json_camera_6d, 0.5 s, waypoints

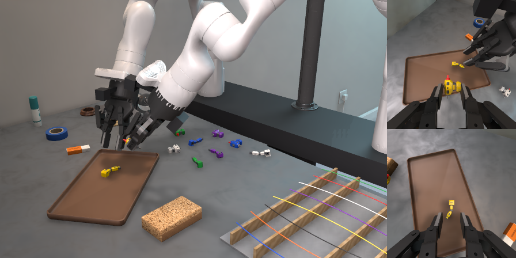R -197 26 1015, -20 98 -5, -91 -16 39, 34. L -119 19 904, -55 61 57, 37 -44 82, 34. Camera 1248, -1 -91 -41
{"right": {"position": [-0.197, 0.026, 1.015], "rotation": [-0.374, -0.122, -0.919, -0.906, -0.161, 0.391], "gripper": 0.034}, "left": {"position": [-0.119, 0.019, 0.904], "rotation": [-0.751, -0.661, -0.012, 0.370, -0.436, 0.820], "gripper": 0.034}}

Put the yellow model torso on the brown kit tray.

{"right": {"position": [-0.172, -0.043, 1.044], "rotation": [-0.376, -0.119, -0.919, -0.906, -0.163, 0.392], "gripper": 0.034}, "left": {"position": [-0.146, 0.072, 0.923], "rotation": [-0.889, -0.428, 0.164, 0.345, -0.390, 0.854], "gripper": 0.000}}
